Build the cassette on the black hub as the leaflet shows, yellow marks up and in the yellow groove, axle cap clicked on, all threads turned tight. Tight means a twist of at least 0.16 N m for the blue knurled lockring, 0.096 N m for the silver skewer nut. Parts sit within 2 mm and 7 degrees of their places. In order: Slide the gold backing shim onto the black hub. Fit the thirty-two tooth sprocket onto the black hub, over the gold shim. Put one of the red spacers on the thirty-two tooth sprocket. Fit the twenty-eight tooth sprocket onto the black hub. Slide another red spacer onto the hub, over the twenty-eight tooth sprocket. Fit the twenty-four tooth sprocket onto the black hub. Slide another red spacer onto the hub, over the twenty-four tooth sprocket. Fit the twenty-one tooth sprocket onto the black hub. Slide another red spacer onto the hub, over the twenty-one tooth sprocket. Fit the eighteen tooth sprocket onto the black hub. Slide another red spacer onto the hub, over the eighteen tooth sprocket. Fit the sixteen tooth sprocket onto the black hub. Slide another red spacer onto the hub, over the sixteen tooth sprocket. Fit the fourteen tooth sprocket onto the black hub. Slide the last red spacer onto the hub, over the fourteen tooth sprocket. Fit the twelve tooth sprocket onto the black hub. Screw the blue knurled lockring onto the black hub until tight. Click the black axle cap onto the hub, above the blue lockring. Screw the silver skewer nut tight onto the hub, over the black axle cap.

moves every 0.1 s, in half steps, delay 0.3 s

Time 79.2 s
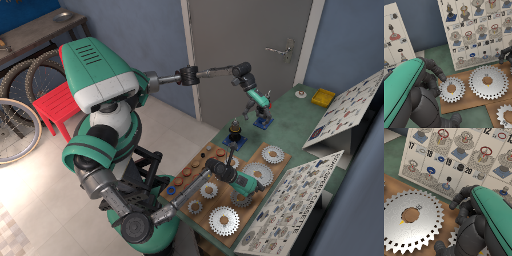C548 R535739381523592532582499443041t515508617i515585618m506544575r490540567l479539560e435705330 L546703438481592465414502551041t515492617i515415617m506456574r491460566l479461560e478698516

L470464596
L467472598500498502500e459486562
L470480596500498502500
L473488589500498502500
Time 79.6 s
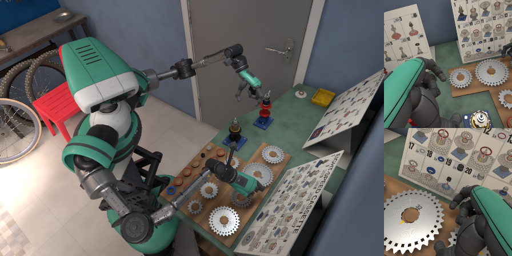C548 R535739381523592532582499443041t515508617i515585618m506544575r490540567l479539560e435705330 L540693456481591463413502549041t515492617i515415617m506456574r491460566l479461560e473696528

L478494569
L484496546
R500500500 L492500523
hold
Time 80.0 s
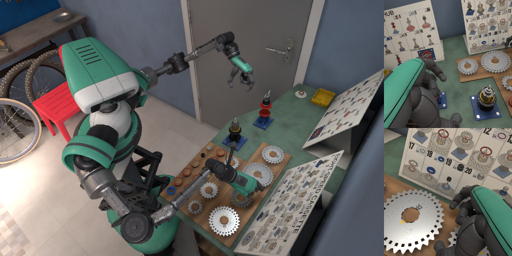C548 R535739381523592532582499443041t515508617i515585618m506544575r490540567l479539560e435705330 L535689475481591462412502548041t515492617i515415617m506456574r491460566l479461560e464694540

L500500500
L500498500500498500500
hold
hold
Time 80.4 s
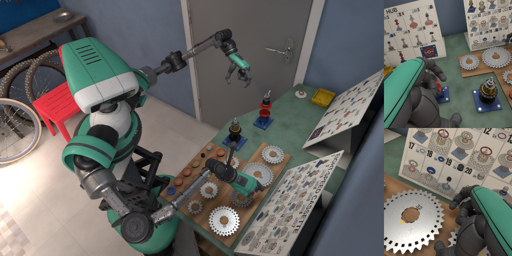C548 R535739381523592532582499443041t515508617i515585618m506544575r490540567l479539560e435705330 L533689480481591463412501548041t515492617i515415617m506456574r491460566l479461560e460693544

R500494500t500498503i500503504
R500490500t500494507i500507507
Rt498488507i500512507
Rt499486504i500511503
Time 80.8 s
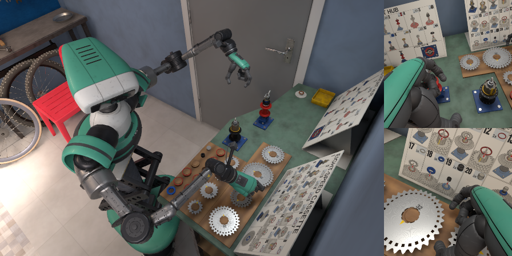C548 R535739381523592532582499443041t515508617i515585618m506544575r490540567l479539560e435705330 L533689480481591462412501547041t515492617i515415617m506456574r491460566l479461560e460693544

Rt500487500i500510499
Rt502492499i500507498
Rt501495499
hold
